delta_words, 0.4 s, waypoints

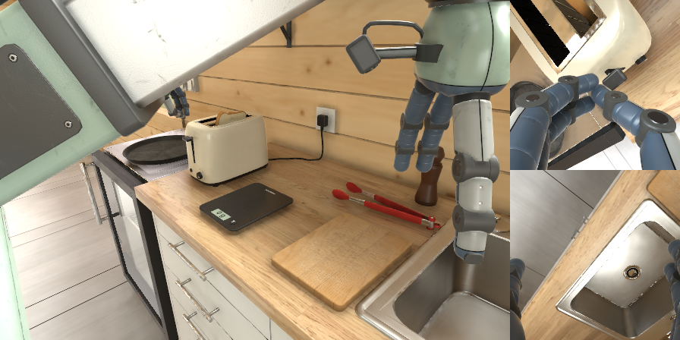R 152 137 252, 0 100 0, 18 0 98, 126, tips 0 -75 146, 12 74 147, -12 74 147. L -230 210 937, 25 87 43, -9 46 -88, 0, tips 0 5 146, 12 -5 147, -12 -7 146. Camera 451, -2 40 92, 100 6 0

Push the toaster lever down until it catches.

L left 19 down 26 near 10 tipaway 10 cw 13 tipleft 6t500499500i500502499m500500500
